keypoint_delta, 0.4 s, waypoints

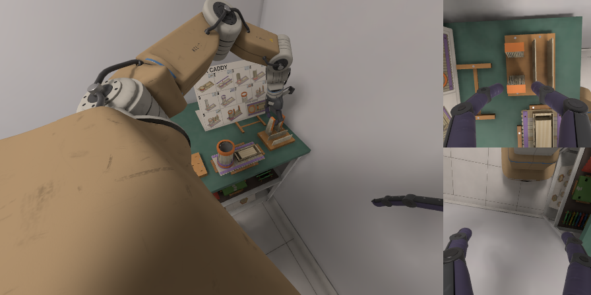R 373 319 37, 0 100 0, -51 0 86, 126, tips 0 -74 146, 0 74 147. L 239 468 533, 23 97 10, 40 0 -92, 40, tips 0 29 146, 0 -28 147. Base. Head 59 52. Camera 586, 0 79 61, 100 0 0

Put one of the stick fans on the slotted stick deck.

R500500500i500500500 L501501499501500496498500504i500500500 B500500500
